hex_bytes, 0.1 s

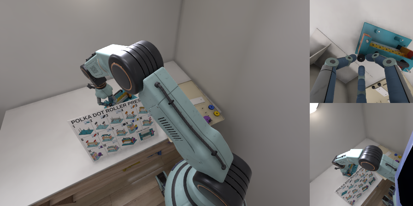R -279 601 434, 1 100 -1, 75 0 67, 28, tips 0 -22 147, 19 10 146, -19 11 146. Base. Head -26 54. Camera 732, 0 81 58, 100 0 0

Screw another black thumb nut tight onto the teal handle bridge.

7F789B779800800800CC7800800800800800800800800800800800800800800
